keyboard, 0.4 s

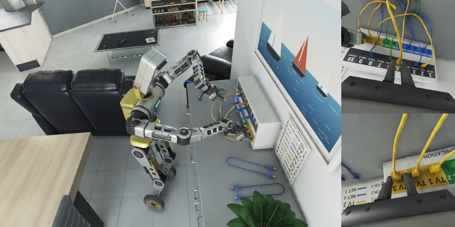R 399 1103 929, 73 69 0, -1 1 100, 30. L 252 937 1136, 70 71 1, -2 0 100, 15. Base. Camera 2114, -7 67 74, 99 10 0

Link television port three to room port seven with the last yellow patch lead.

R> a9 r11 L> x15
